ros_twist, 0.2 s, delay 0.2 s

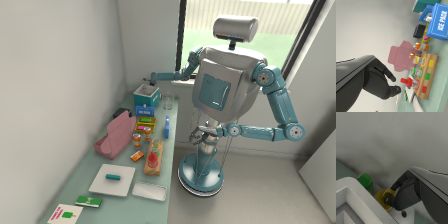R 100 -739 94, 14 -15 -98, -72 -70 0, 0, tips 15 35 124, 17 55 125, 7 43 69. L 399 117 208, 68 -17 -71, -29 83 -48, 6, tips 15 -32 124, 16 -62 125, 6 -44 74. Base. Camera 928 489 837, -54 -62 -57, -77 64 4

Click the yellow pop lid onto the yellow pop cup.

right_twist: {linear: {x: 0.001, y: 0.000, z: 0.125}, angular: {x: 0.00, y: 0.00, z: 0.00}}
right_gripper: {position: 0.000}
right_thumb: {thumb_x: 0.000, thumb_y: 0.000, thumb_z: 0.000}
right_index: {index_x: 0.000, index_y: 0.000, index_z: 0.000}
right_middle: {middle_x: 0.000, middle_y: 0.000, middle_z: -0.009}
left_twist: {linear: {x: 0.000, y: 0.000, z: 0.000}, angular: {x: 0.00, y: 0.00, z: 0.00}}
left_gripper: {position: 0.007}
left_thumb: {thumb_x: 0.000, thumb_y: 0.000, thumb_z: 0.000}
left_index: {index_x: 0.000, index_y: 0.000, index_z: 0.000}
left_middle: {middle_x: 0.000, middle_y: 0.000, middle_z: 0.000}
cmd_vel: {linear: {x: 0.000, y: 0.000}, angular: {z: 0.00}}
